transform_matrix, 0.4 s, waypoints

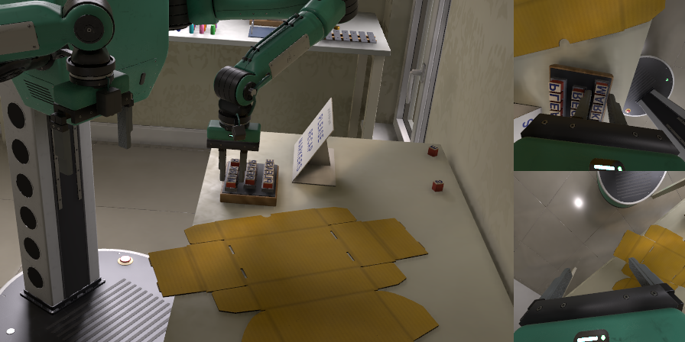R 459 -352 274, 0 0 -100, 0 100 0, 110. L 414 68 49, 1 -1 -100, -84 -54 0, 31. Base. Camera 1194 -988 754, -50 73 -47, 81 58 6
right matrix: -1.000 0.000 -0.002 0.459 0.000 1.000 0.002 -0.352 0.002 0.002 -1.000 0.274; gripper: 0.110
left matrix: 0.535 -0.845 0.008 0.414 -0.844 -0.535 -0.009 0.068 0.012 -0.002 -1.000 0.049; gripper: 0.031
base: 0.000 0.000 0.000

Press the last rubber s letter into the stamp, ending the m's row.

right matrix: -1.000 0.000 -0.003 0.459 0.000 1.000 0.002 -0.352 0.003 0.002 -1.000 0.274
left matrix: 0.536 -0.844 0.009 0.414 -0.844 -0.536 -0.008 0.067 0.012 -0.003 -1.000 0.063
